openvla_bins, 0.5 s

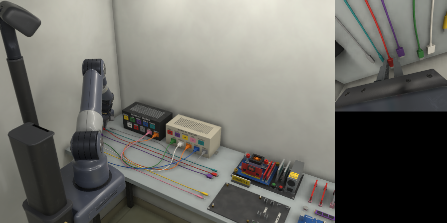R -383 95 1893, -20 77 60, -60 38 -70, 15. Base. Camera 1825, -1 -88 -48

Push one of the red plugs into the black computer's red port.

157 117 113 128 192 162 0 128 128 128
